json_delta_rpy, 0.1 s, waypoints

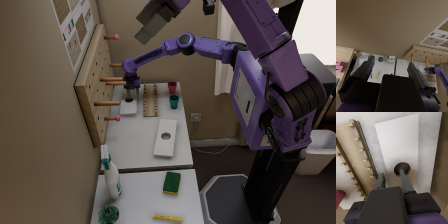R 613 -449 793, 0 0 -100, 100 0 0, 42. L 491 185 1484, 71 0 -71, 0 -100 0, 94. Base. Camera 465 750 1723, -4 -74 -67, -100 6 -2

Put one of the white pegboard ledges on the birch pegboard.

{"right": {"position": {"x": -2.7, "y": 0.4, "z": -28.6}, "rotation": {"roll": 0.1, "pitch": -0.2, "yaw": 0.0}}, "left": {"position": {"x": 0.9, "y": 0.1, "z": -0.4}, "rotation": {"roll": 0.1, "pitch": 0.2, "yaw": 0.0}}, "base": {"forward": -0.1, "left": 0.0, "turn_left": 0.0}}
